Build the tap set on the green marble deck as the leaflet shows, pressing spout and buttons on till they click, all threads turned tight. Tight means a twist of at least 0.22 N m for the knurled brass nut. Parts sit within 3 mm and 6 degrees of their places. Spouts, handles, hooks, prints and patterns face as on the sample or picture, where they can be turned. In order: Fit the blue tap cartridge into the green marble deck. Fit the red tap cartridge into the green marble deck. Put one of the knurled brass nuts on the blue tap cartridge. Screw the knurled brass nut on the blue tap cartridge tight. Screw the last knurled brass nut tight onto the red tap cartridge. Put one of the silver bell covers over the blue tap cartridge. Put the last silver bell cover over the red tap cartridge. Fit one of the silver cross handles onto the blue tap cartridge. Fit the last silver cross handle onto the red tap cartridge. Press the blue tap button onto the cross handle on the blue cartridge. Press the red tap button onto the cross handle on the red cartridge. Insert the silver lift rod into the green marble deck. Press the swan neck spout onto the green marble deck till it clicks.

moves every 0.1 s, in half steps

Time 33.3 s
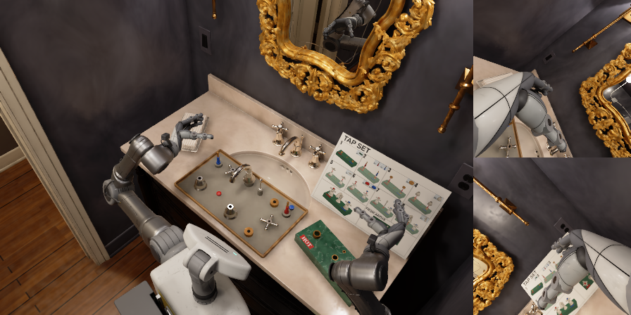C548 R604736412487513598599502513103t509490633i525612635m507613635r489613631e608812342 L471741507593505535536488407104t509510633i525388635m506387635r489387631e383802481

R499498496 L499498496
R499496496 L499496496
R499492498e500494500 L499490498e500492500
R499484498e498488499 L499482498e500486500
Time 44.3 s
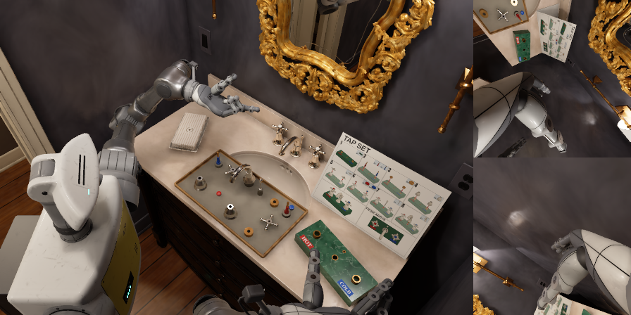C548 R546651322551514585586503448103t509490633i525612635m507613635r489613631e505726263 L506670465579445475452418531074t509510633i517388634m506453581r490457571e401736506

L499532546333520526500e440552463
L499542571326514528500e440550457
L501560599320508529500e435546453
L498582616317502526500e432544448
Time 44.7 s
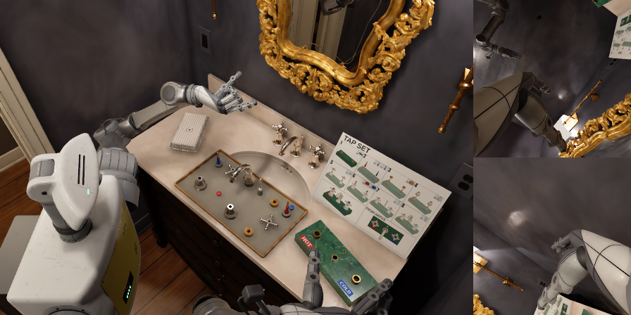C548 R546651322551513585586503448103t509490633i525612635m507613635r489613631e505727263 L507682485590470532468505595074t509510633i517388634m506453581r490457571e387745498

L492610629313496522500
L482636635317488517500
L469662630323478513500
L452682621330468509500
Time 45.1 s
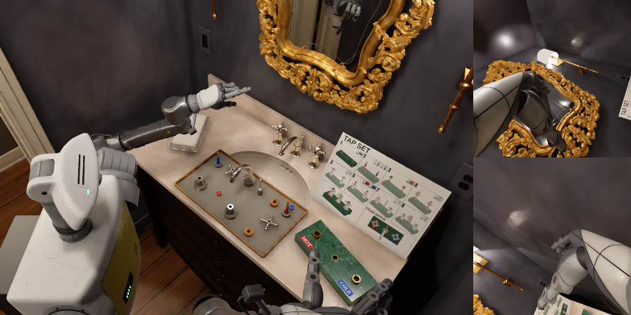C548 R546650322551514585586503448103t509490633i525612635m507613635r489613631e505727263 L502716514586536537456588516074t509510633i517388634m506453581r490457571e372752485

L435694604344458505500e438512441
L423698581359452503500e441506446
L413692559376448502500e448502451
L407680538393446503500e455498455
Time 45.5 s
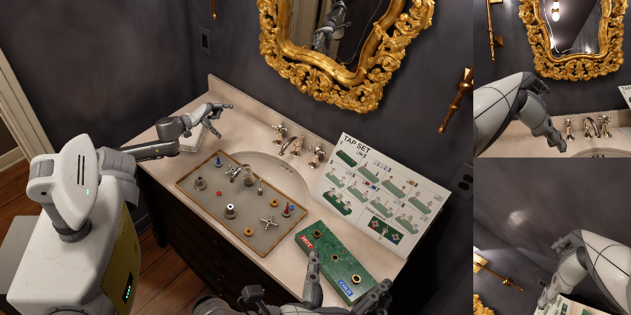C548 R546650322551513585586503448103t509490633i525612635m507613635r489613631e505727263 L486759529577562512468554422074t509510633i517388634m506453581r490457571e359754473

L408662522409448504500e462496461
L415636505427454505500e470496468
L428606497444462506500e476494476
L444576493459470504500e482494484
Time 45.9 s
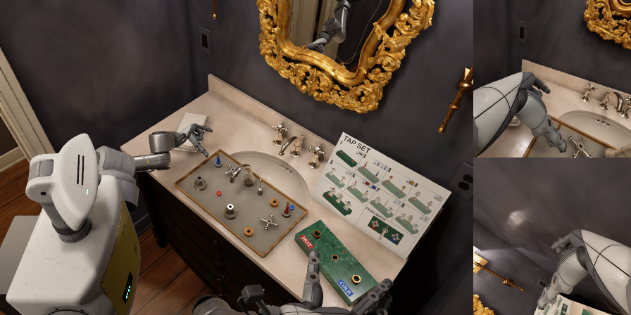C548 R546650322551513585586503448103t509490633i525612635m507613635r489613631e505727263 L469786530574567502496507400074t509510633i517388634m506453581r490457571e352754464

L464546493476480503500e490496493
L482520497e496496499
L494504498497498503500e499498502
L498498499499500502500e501498504
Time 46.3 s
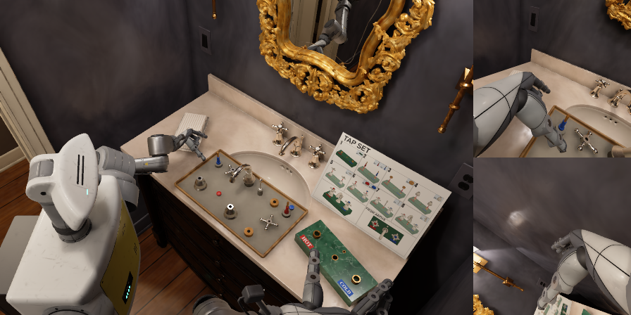C548 R546651322551513585586503448103t509490633i525612635m507613635r489613631e505727263 L466791529573568502503500400074t509510633i517388634m506453581r490457571e351754463

hold
hold
hold
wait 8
L497508497t501496501i500507502
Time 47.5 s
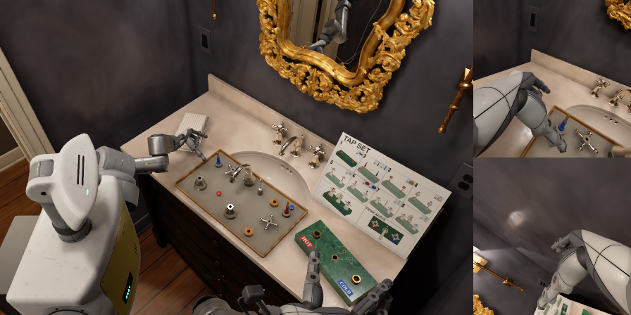C548 R546651322551513585586503448103t509490633i525612635m507613635r489613631e505727263 L466791529573568502502500400074t509510633i517388634m506453581r490457571e351753463

L497520497t501493501i499511502
L496524499t502490501i500513501
L498524499t502489500i500511500
L499524498t502490500i500509500
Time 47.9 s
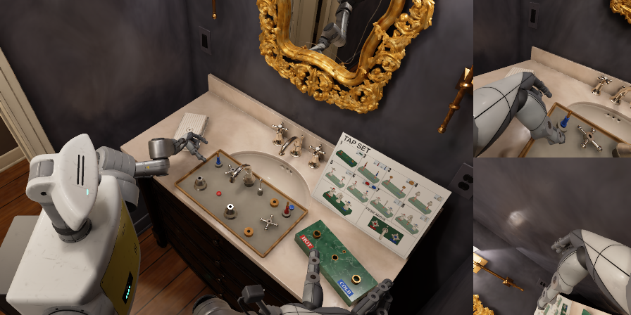C548 R546651322551513585586503448103t509490633i525612635m507613635r489613631e505727263 L466796529573568502502500400054t511498634i517403636m506453581r490457571e352757461

L497524497t502491500i500509500
L496524499t502491500i500510500
L498524499t502490500i500510500
L498524499t502490500i500510500
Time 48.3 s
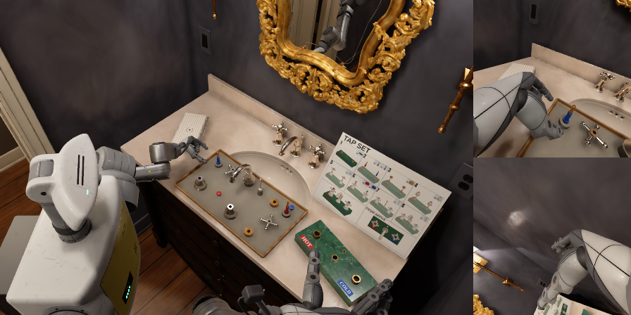C548 R546650322551513585586503448103t509490633i525612635m507613635r489613631e505727263 L466802529573568502502500400036t512486634i516415636m506453581r490457571e354760458

L496524499t502490500i500510500
L497524497t502492500i500511500
L497522497t501493500i499506500
L499512498t501492500i499506499
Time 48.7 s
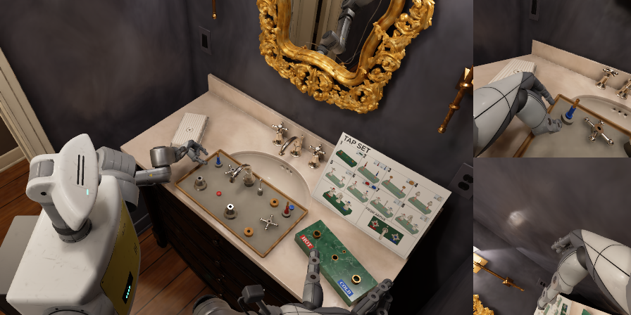C548 R546651322551513585586503448103t509490633i525612635m507613635r489613631e505727263 L465807529573568502502500400021t514477634i516425636m506453580r490457571e355764456

Lt500498499i501508498m500500499
Lt501483496i503522494m500500497r500499498
Lt500499500i500500501m500499500r500499500
Lt500499501i499494502
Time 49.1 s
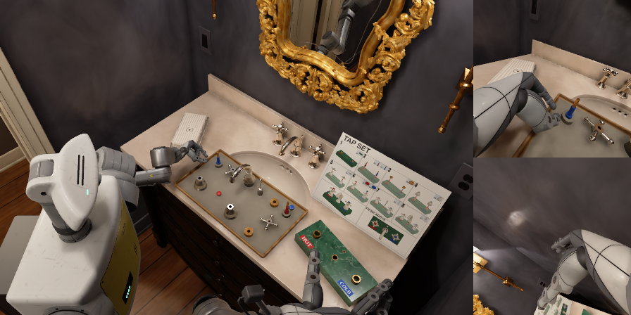C548 R546651322551513585586503448103t509490633i525612635m507613635r489613631e505727263 L465807529573568502502500400007t516467633i517436634m507453579r490456570e356764455

Lr500500501
L496498499i499496500
L496496499
L496496499
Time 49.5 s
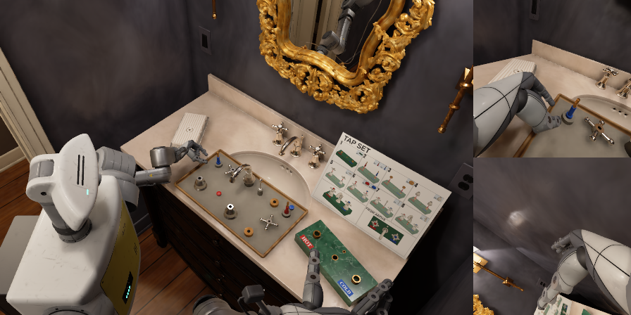C548 R546651322551513585586503448103t509490633i525612635m507613635r489613631e505727263 L465807529573568502502500400014t515471634i516429635m507452580r490456571e355764455

hold
hold
L511502499e510504509
L525508499e521512513
L537512501
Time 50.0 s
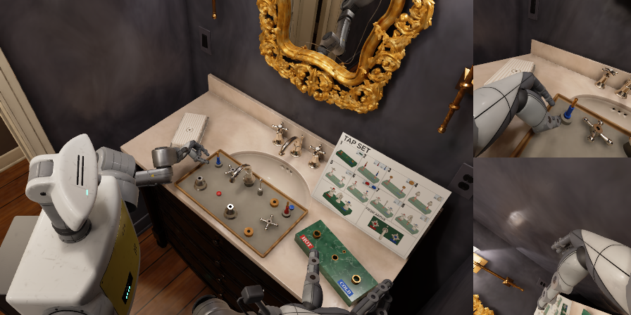C548 R545650322551513585586503448103t509490633i525612635m507613635r489613631e505727263 L467808529573568502502500400014t515471634i516429635m507452580r490456571e357765457

L540514500
L534512500
L525510499
L520508498
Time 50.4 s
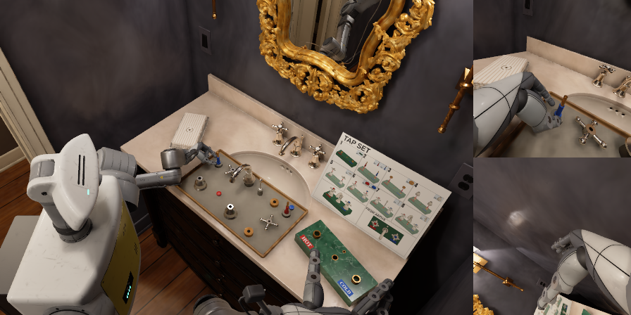C548 R546651322551514585586503448103t509490633i525612635m507613635r489613631e505727263 L475811530573568502502500400014t515471634i516429635m507452580r490456571e364769458

L515508498
L511504499
hold
hold
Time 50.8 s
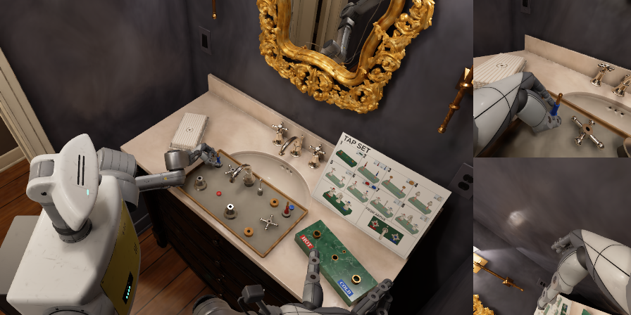C548 R546651322551513585586503448103t509490633i525612635m507613635r489613631e505727263 L478813530573568502502500400014t515471634i516429635m507452580r490456571e367771458

Lt500497500i500501500
Lt501494500i500504500
hold
Lt501495500i500504500
Lt501496500i501504500
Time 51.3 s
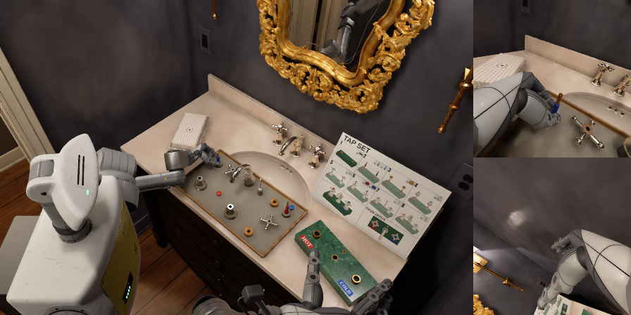C548 R546650322551513585586503448103t509490633i525612635m507613635r489613631e505727263 L478813530573568502502500400007t516465634i517433635m507452580r490456571e367771458

Lt501496500i501504500
Lt501496500i501504500
Lt501496500i500504500
Lt500499500i500501500
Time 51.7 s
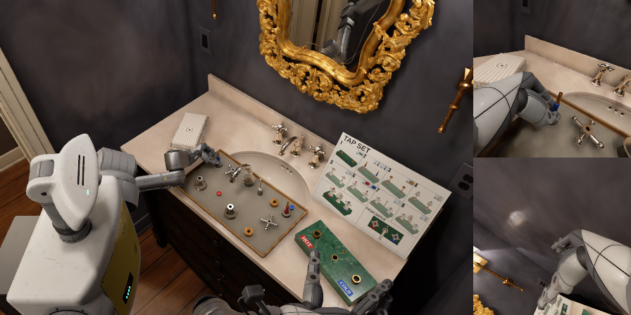C548 R546651322551513585586503448103t509490633i525612635m507613635r489613631e505727263 L478813530573568502502500400002t516462635i517436636m507452580r490456571e367771458

Lt500494498i500505498m500501499r500500499
Lt501489496i502510496m500500496r500500497
Lt501487495i502513495
Lt501488496r500500497
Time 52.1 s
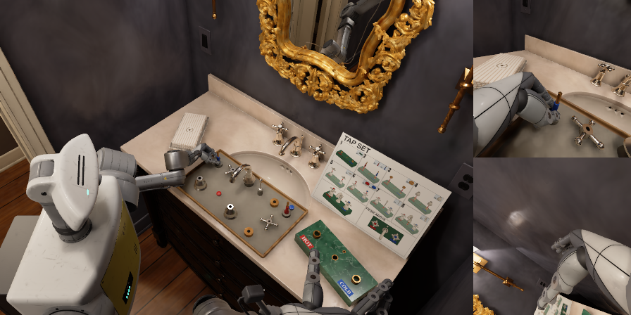C548 R546651322551513585586503448103t509490633i525612635m507613635r489613631e505727263 L478813530573568502502500400000t517461634i518438635m507452577r490456569e367771458

Lt501487496m500500497r500500497
Lt501487496m500500497r500500497
Lt501487496m500500497r500500497
Lt501487496m500500497r500500497
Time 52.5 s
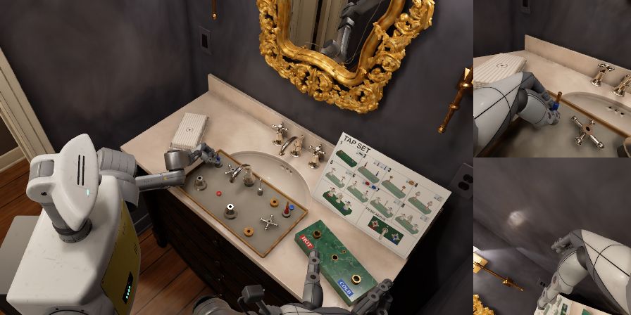C548 R546651322551513585586503448103t509490633i525612635m507613635r489613631e505727263 L478813530573568502502500400000t517461634i517438635m507452574r490456566e367771458

L497494497t501487496m500500497r500499497
L497478497t501487496m500500497r500499497
L501458496t501487496m500500497
L520446489500502500500t501487496m500500497r499499498e499480531
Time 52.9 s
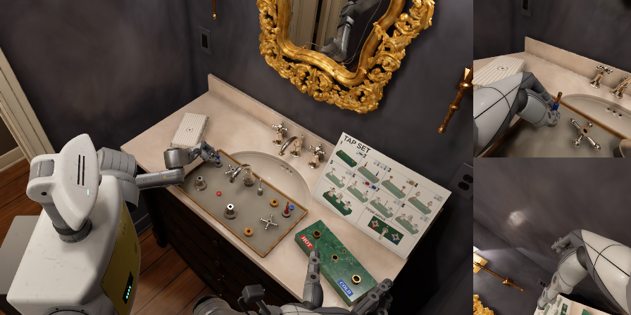C548 R546651322551513585586503448103t509490633i525612635m507613635r489613631e505727263 L478809530573568502502500400000t517461634i517438635m507452570r490455562e366770459

L542440479501504498500t501487496e514486538
L563440471501504498500t501487496m500499498r499499499e532496539
L578438463500504500500t501487496e550504542
L586438459500504500500t500487496e562508542
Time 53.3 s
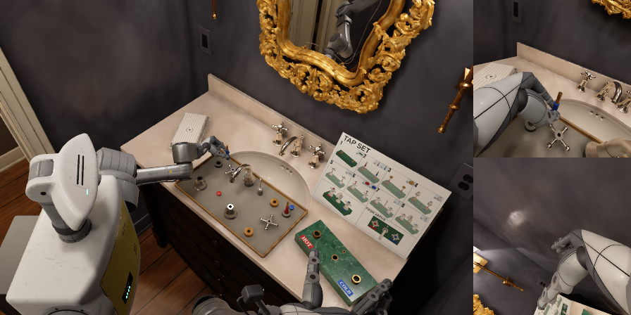C548 R546650322551513585586502448103t509490633i525612635m507613635r489613631e505727263 L491796524573568500500500400000t517461634i517438635m507451568r489454560e371768468

L584440457500506500500t500487496r500499500e567510539
L582446450500506500500t500487496e573512535
L581454441500506500500t500487496e580516526
L579464432t500487496e584522513
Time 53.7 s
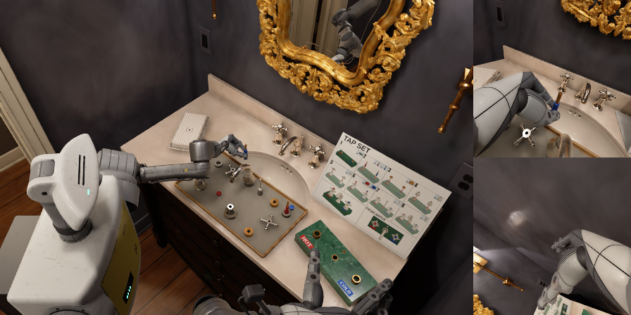C548 R546651322551514585586503448103t509490633i525612635m507613635r489613631e505727263 L510785513573568497496500400000t517461634i517438635m507451568r489453560e387771474

L577472425500504500500t500487496e585526503
L573484418500506500500t500487496e583530490
L569496412500506500500t500487496e579532480
L563502409500506500500t500487496e576532471
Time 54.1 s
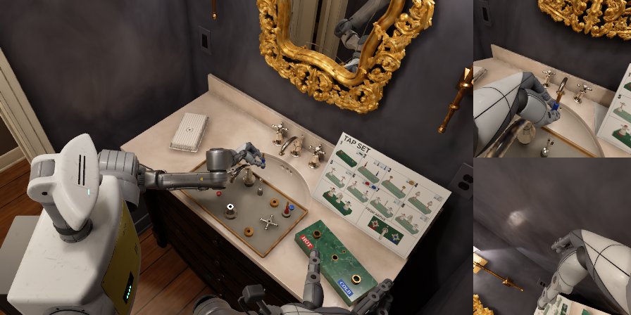C548 R546651322551514585585503448103t509490633i525612635m507613635r489613631e505726263 L526782496573568495493500400000t517461634i517438635m507451568r489453560e404777473

L560508407498506499500t500487496e574530464
L560510407498506499500t500487495e570528461
L560510407t500487495e572526457
L558510407501504498500t500487495e572524455
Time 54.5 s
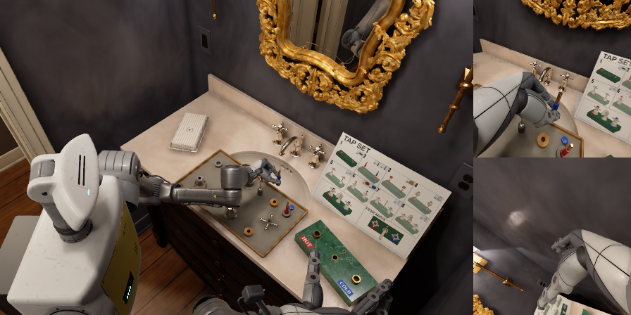C548 R546651322551514585585503448103t509490633i525612635m507613635r489613631e505726263 L540784477573568493490500400000t517460634i517438635m507451568r489453560e419784464

L558512405500506500500t500487496e569520452
L558512407500506500500t500487496e570516450
L560510407500506500500t500487496e570510450
L557510409t500487496e568508448
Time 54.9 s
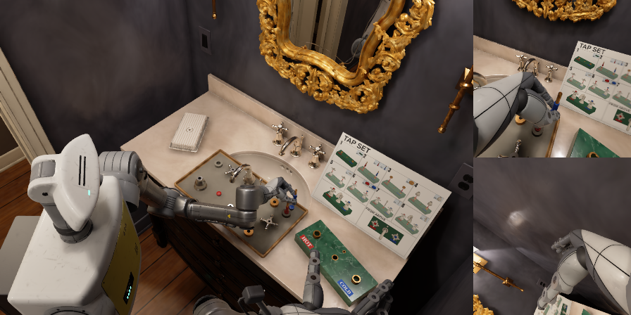C548 R546651322551513585585503448103t509490633i525612635m507613635r489613631e505726263 L553787456572568490486501401000t517461634i517438635m507451568r489453560e434787453

L557510409498504499500t500487496e567504445
L558512407498506499500t500487496e565502445
L557510409t500487496e564498446
L557510409500506500500t500487496e565494445
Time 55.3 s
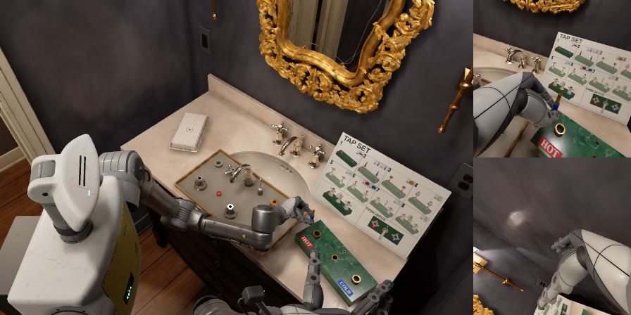C548 R546651321551513585585503448103t509490633i525612635m507613635r489613631e505726263 L566790436572568488484500401000t517461634i517438635m507451568r489453560e448788442

L559510409t500487496e563488444
L560510407501506498500t500487496e569480460
L557510409t500487495e574472477
L557512411498504499500t500487495e579464482
